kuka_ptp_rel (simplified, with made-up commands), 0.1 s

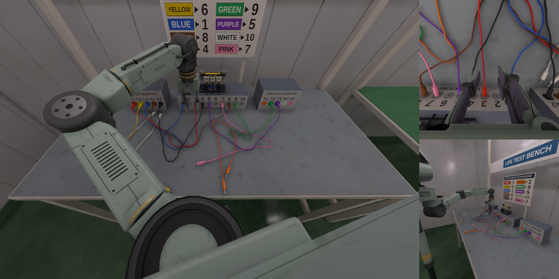R joints -35 103 84 90 -103 -95 -39, 760 -108 102, 1 0 -100, 29 96 0, 36. Torso joints 601. Base. Head -18 52. Camera 227 -24 524, 59 -19 -79, -31 -95 0

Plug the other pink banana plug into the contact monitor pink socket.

PTP_REL {A1 -4.26, A2 -0.02, A3 -0.61, A4 2.73, A5 -0.30, A6 0.06, A7 1.45}
